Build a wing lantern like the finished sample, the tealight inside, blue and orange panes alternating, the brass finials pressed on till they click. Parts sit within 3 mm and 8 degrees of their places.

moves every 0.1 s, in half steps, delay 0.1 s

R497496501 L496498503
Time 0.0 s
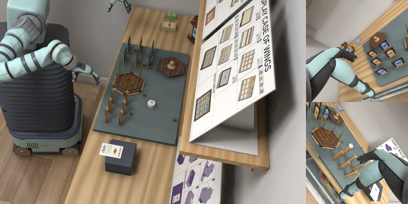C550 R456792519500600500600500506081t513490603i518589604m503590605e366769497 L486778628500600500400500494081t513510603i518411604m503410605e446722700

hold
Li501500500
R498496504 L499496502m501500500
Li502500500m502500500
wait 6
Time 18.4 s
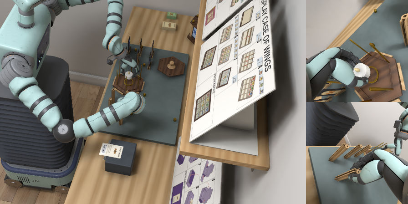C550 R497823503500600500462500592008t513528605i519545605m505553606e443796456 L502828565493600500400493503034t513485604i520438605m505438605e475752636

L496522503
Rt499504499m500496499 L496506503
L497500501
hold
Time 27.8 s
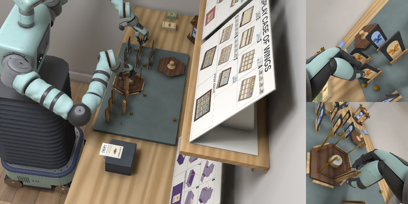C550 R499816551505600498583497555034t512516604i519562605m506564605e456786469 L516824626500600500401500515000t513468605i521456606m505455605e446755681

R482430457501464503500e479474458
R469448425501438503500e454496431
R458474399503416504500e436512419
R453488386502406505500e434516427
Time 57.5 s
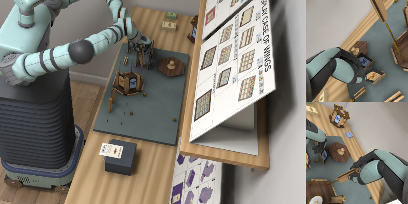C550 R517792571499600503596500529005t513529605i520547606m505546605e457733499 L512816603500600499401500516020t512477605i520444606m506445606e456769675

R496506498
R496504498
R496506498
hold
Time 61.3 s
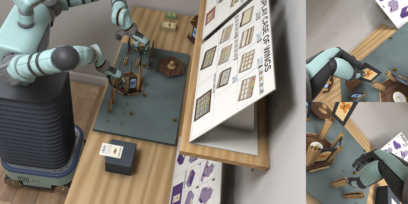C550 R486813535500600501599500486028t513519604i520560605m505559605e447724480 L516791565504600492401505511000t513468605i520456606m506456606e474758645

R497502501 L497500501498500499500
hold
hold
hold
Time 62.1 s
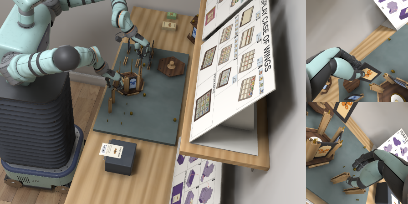C550 R486815534500600500599500484028t513519604i520560605m505559605e447724481 L516792565504599491401505511000t513468605i520456606m506456606e474759644

hold
hold
L499498502498506504500
L501498503498512508500
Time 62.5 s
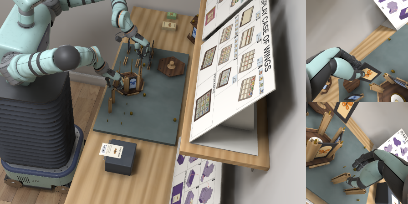C550 R486815534500600500599500484028t513519604i520560605m505559605e447724481 L516792565503599490401504513000t513468605i520456606m506456606e474759645

L501502503499510506500
L499508502498506504500
L497512501
L496514498
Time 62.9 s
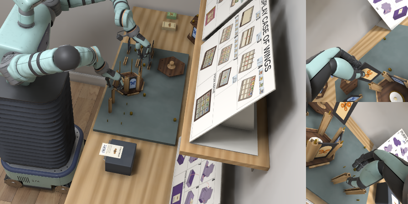C550 R486815534500600500599500484028t513519604i520560605m505559605e447724481 L517794565499599489402501518000t513468605i520456606m506456606e474761646

L497516501
L499516506
L499508506
hold
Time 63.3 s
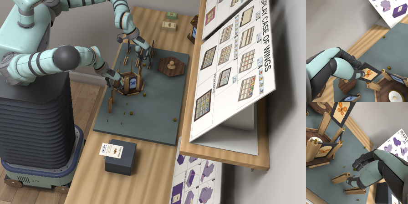C550 R486815534500600500599500484028t513519604i520560605m505559605e447724481 L517798566499599489402501518000t513468605i520456606m506456606e474764647

L497498501
hold
hold
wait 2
L497496501
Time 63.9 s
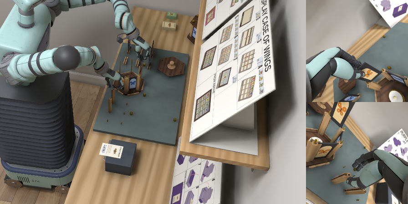C550 R486815534500600500599500484028t513519604i520560605m505559605e447724481 L517798566499599489402501518000t513468605i520456606m506456606e474764647

hold
hold
R496508503501500498500t500503500i500497500m500498500 L496510491512500499500
R496518503t500505500i500494500m500496500 L495528484520502497500
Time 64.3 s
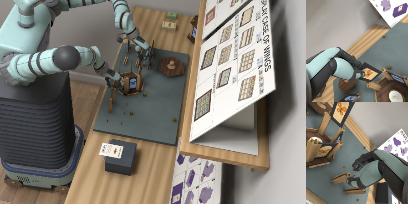C550 R486815534500600500599500484027t513519604i520560605m505559605e447724481 L517798566499600490402501518000t513468605i520456606m506456606e474764647

R496528500t500505500 L496546487515502497500
R496532498t500505500i500494500m500496500 L497556494
R497528501t500504500i500494500m500496500 L496560498
R498516504t500503500i500494500m500496500 L497558501
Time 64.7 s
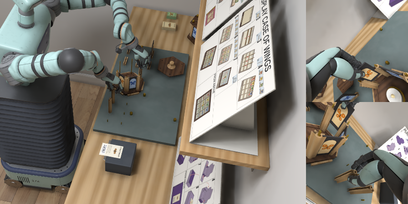C550 R485822534500600500599500484015t513526604i520552606m505554605e451729483 L516812564501600500402501519000t513468605i520456606m506456606e476769642

R497506501t500504500i500494499m500496500 L497542501
Rt500504500i500494499m500496500 L497526501
Rt500504500i500494500m500496500 L496514500
Rm500496500 L496506498
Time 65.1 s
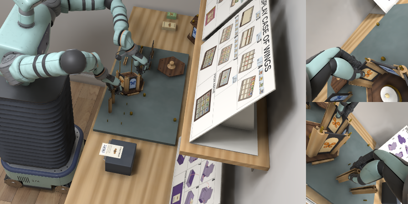C550 R485823534500600500599500484006t513529605i521546606m505549605e452730483 L516819564501600499402501519000t513468605i520456606m506456606e475773642

Rt500499500i499501500m500495500
Rt500504499i499497499m500500499
Ri499498499
hold
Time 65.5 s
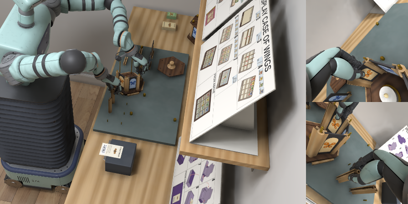C550 R485823535500600500599500484005t513529605i520545606m505548605e452730483 L516819564501600499402501519000t513468605i520456606m506456606e475774642

L497498501t500497499i500501500
Lt500499500m500501500
Lt500501500i500499500m500499500
Lt500501500m500498500
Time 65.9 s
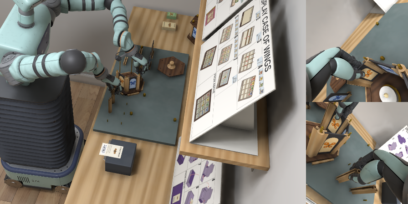C550 R485823535500600500599500484005t513529605i520545606m505549605e452730483 L516819564501600499402501519001t513469605i520455606m506456606e475774642

R497494501 L498494499t500502500i500497500m500498500
R497480501 L498478499t500503500i500497500m500497500
R498458504 L496460503t500505500i500494500m500494500
R503430515500486500500 L491442522t500508500i500490500m500490500
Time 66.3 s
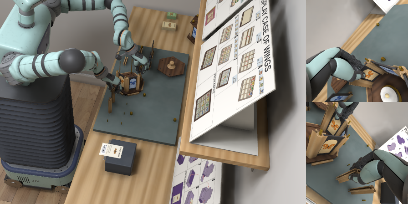C550 R485819535500600500599500484005t513529605i520545606m505549605e450727482 L516816564501600499402501519008t513472605i520452606m506452606e475771642

R510406532500466500500e462460478 L485436546t500505499i500492499
R522396557500442500500e468474474 L477454578502498501500
R532398577502422501500e485496477 L471478609i500499500m499499500
R538420587503410499500e510520489 L469492621502498501500
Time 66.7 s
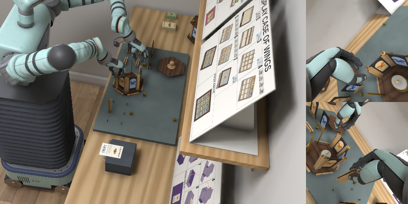C550 R490799546499600500597501525005t512529605i520545606m505549605e443721478 L512806580501600500402501518020t513477604i520444605m506444606e469765657

R539444590503408499500e535544502 L470498624
R538472587502408501500 L469498626501498503500
R538490587503408499500 L467500625
R536498586504410500500 L466514622502498501500
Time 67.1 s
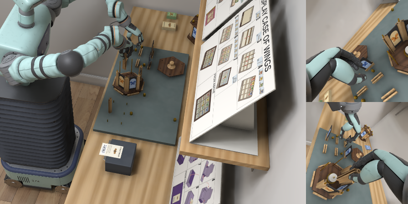C550 R499791566499600499558502581005t512529605i520545606m505549605e454734482 L505806607501600500402501517020t513477604i520444606m505444606e450762680

R535502581504414502500 L465530615502498501500
R526502563502432501500 L474536590501498503500
R515502541503456499500 L482536561
R504504518503478499500 L490522528
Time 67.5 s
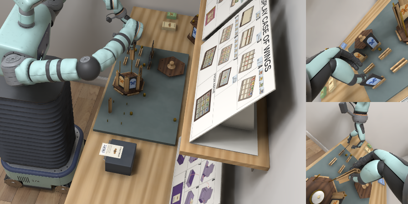C550 R505791581498600499511501599005t512529605i520545606m505549605e464751497 L500814627500600500401500516020t513477604i520444606m505444606e432758690

R499504502 L495508504
hold
hold
hold
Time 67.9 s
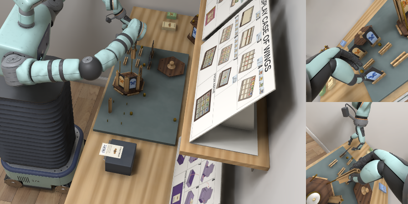C550 R505792581498600500508501600005t512529605i520545606m505549605e464752498 L500816628500600500401500516020t513477604i520444606m505444606e431758690

hold
hold
L496496498
R496496495 L497496496
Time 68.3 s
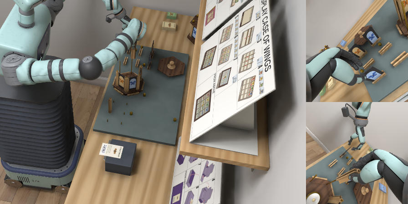C550 R505792581498600499508501600005t512529605i520545606m505549605e464752498 L500816628500600500401500516020t513477604i520444606m505444606e431758690

hold
hold
hold
R495498497502504501500
R492500498502510501500
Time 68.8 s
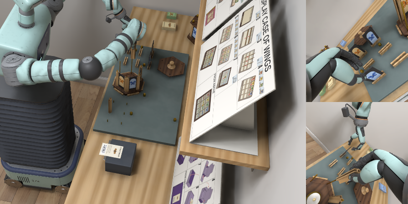C550 R505792581498600499508501600005t512529605i520545606m505549605e464752498 L500816628500600500401500516020t513477604i520444606m505444606e431758690

R493502496
R495502497
R496504498
R498506499
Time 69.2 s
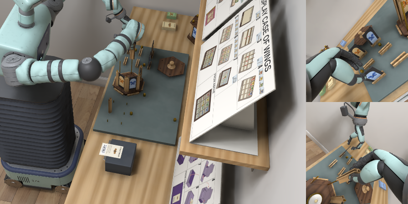C550 R504793581498600500513500599005t512529605i520545606m505549605e464752496 L500816628500600500401500516020t513477604i520444606m505444606e431758690

R499506497
R497504496
R497502496
hold
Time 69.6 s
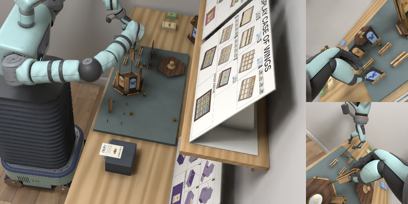C550 R504795581498600500513500599005t512529605i520545606m505549605e464753496 L500816628500600500401500516020t513477604i520444606m505444606e431758690

hold
hold
R496514498e501504503 L499506497501498498500t500495500i500506499m500506499
R496534498 L501516498
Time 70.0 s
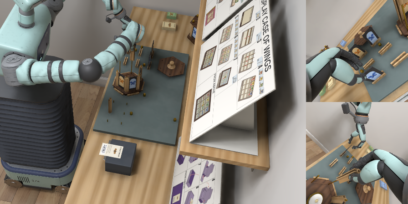C550 R504796581498600500513500599005t512529605i520545606m505549605e464753496 L500816628500600500401500515018t513476604i520446605m505446606e432759690

R496554498500502500500 L501524498i500506500m500506500
R496570498 L499528497t500496500i500504500m500505500
R499574497 L499524497t500496500i500504500m500505500
R496568498 L498514499i500505500m500505500
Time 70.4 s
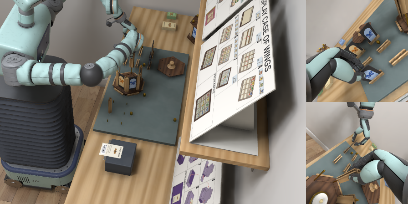C550 R504811581498600500513500599005t512529605i520545606m505549605e465761496 L500823628500600500401500515005t513470604i520452605m505453605e433762690

R496552498 L496504498t500496500i500505500m500505500
R496532498 Lt500496500i500505500
R496516498 Lt500499499i499501499m500501499
R496508498 Lt500498499
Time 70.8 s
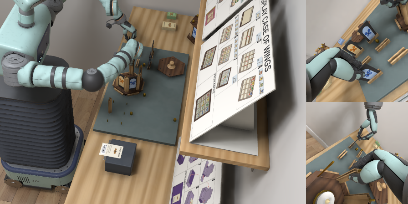C550 R504820581498600500513500599005t512529605i520545606m505549605e466767496 L500824628500600500401500515000t513469605i521456606m505456606e433762690

Re502498505 L498498499
Lt501497499m500501499
Li500501500
hold
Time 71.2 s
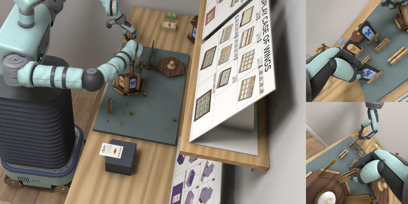C550 R504820581498600500513500599005t512529605i520545606m505549605e466766496 L500824628500600500401500515001t513469604i520455605m505456605e433762690

Rt501502499m500499500
R496498498t500501500i500499500
R496500498t500499500i500501500m500501500
R497498496t500499500i500502500m500502500
R497494496t500498500i500502500m500503500 L498494499
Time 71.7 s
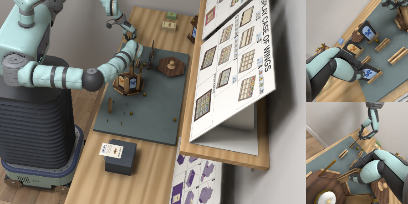C550 R504821581498600500513500599007t512528605i520546606m505550605e466766496 L500824628500600500401500515000t513469604i520456605m505456605e433762690

R498478499t500497500i500503500m500503500 L498478499
R498460499t500494500i500507500m500506500 L498458495500498500500
R496444498t501491500i500513500m500510501 L500430478498486499500
R494438495500502500500t501493500m500507501e500486500 L506406454496472498500e545484474
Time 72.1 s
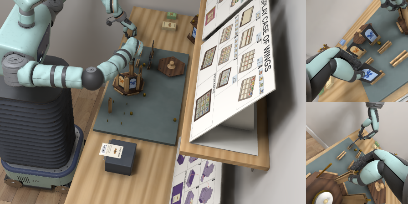C550 R504813581498600500513500599020t512523605i520553606m505557605e465762495 L501815626501600500401501511000t513469604i520456605m505456605e434760689

R491458478500518500500i500506499m500503500e491460478 L515396420496452498500e595486443
R485482454500538500500 L520398391496434498500
R475492422498566499500 L522414379497428496500
R465496398498588499500 L521436378497430494500
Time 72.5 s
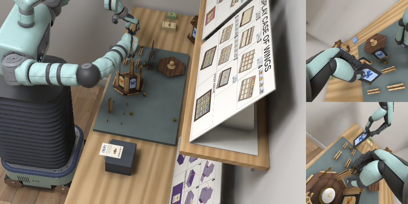C550 R502808571499600500542501591028t513519605i520559605m505560605e461748485 L505795606502600497406501466000t513469604i520455605m505456605e458753670

R457494392500594500500 L515460384499432493500
R455494396500594500500 L512484389502434492500e545402327
R456496394497598501500 L512498407501444494500t499498500e506390336
R460498387497604501500 L512504434499458493500e480408364
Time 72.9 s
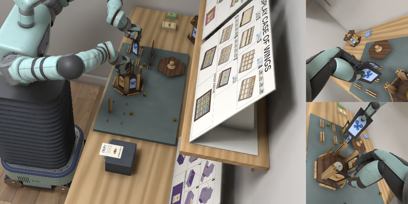C550 R492808547499600502592500540028t513519605i520559605m505560605e448728476 L509791582507600500432505427001t513469604i520456605m505456605e467732635

R461502385496606500500 L508504463498476495500e478444412
R461508385495606502500 L504502488e486474457
R467516407493590501500 L499502502498498499500
R475528435493566501500
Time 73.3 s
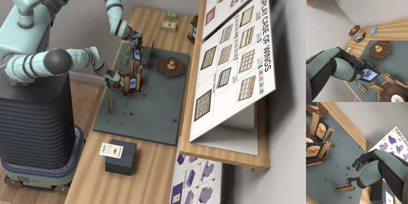C550 R484810523500600502594500467028t513519605i520559605m505560605e441721475 L510792577510600500441506419001t512469605i520456605m505456605e464724622

R485526463495538502500
R495514484496516500500
hold
L497496501
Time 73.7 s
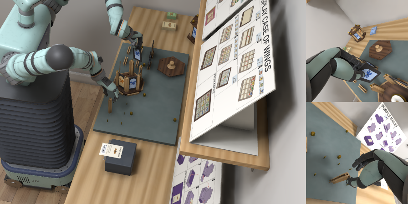C550 R483814518501600500587499451028t513519605i520559605m505560605e442721478 L510792577510600500441506419001t512469605i520456605m505456605e464724622

hold
hold
hold
hold
R499498502
